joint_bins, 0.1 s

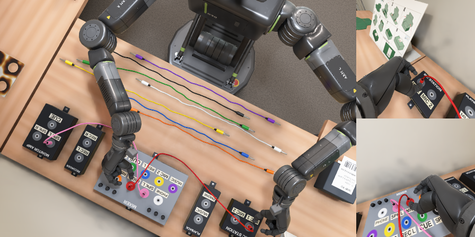R joints 91 23 -74 76 -142 60 -71, 745 -54 116, 40 57 -72, 82 -58 0, 16, tips 16 25 125, 15 68 125, 6 44 69, -10 41 61, -21 39 57. L joints 106 63 -95 89 51 -58 119, 678 421 111, 58 -33 -74, -42 -90 7, 15, tips 16 -26 124, 15 -68 125, 6 -42 71, -10 -41 62, -22 -40 56. Torso joints 173. Base. Camera 584 55 1150, -10 -4 -99, -45 89 1

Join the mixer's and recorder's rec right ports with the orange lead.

140 130 125 134 139 145 111 39 128 128 128 128 128 128 128 128 128 128 128 128 128 128 129 141 129 123 133 134 114 105 40 128 128 128 128 128 128 128 128 128 128 128 128 128 128 129 128 128 128 128
